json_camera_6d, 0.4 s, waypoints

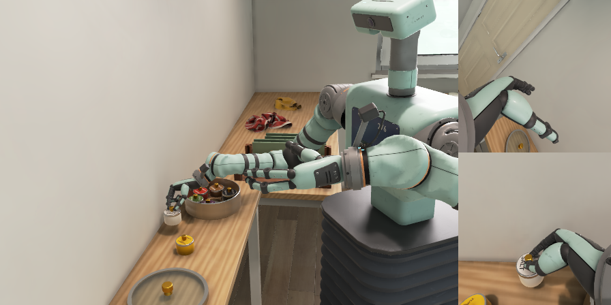R -181 174 1357, -31 86 -41, -90 -12 42, 2, tips 13 28 104, 13 50 105, 5 36 58. L 68 12 695, -67 -23 71, 71 -50 50, 81, tips 13 10 103, 18 -89 104, 3 -89 105. Base. Camera 746, -6 -93 -37
{"right": {"position": [-0.181, 0.174, 1.357], "rotation": [-0.316, -0.496, -0.809, -0.897, -0.122, 0.425], "gripper": 0.002, "thumb": [0.013, 0.028, 0.104], "index": [0.013, 0.050, 0.105], "middle": [0.005, 0.036, 0.058]}, "left": {"position": [0.068, 0.012, 0.695], "rotation": [-0.234, -0.836, -0.497, 0.708, -0.497, 0.502], "gripper": 0.081, "thumb": [0.013, 0.010, 0.103], "index": [0.018, -0.089, 0.104], "middle": [0.003, -0.089, 0.105]}, "base": [0.000, 0.000, 0.000]}

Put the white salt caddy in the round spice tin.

{"right": {"position": [-0.137, 0.105, 1.392], "rotation": [-0.415, -0.509, -0.754, -0.802, -0.185, 0.568], "gripper": 0.000, "thumb": [0.014, 0.041, 0.100], "index": [0.015, 0.037, 0.100], "middle": [0.005, 0.036, 0.054]}, "left": {"position": [0.069, 0.013, 0.694], "rotation": [-0.233, -0.836, -0.497, 0.708, -0.496, 0.502], "gripper": 0.081, "thumb": [0.013, 0.010, 0.103], "index": [0.018, -0.089, 0.104], "middle": [0.003, -0.089, 0.105]}, "base": [0.000, 0.000, 0.000]}
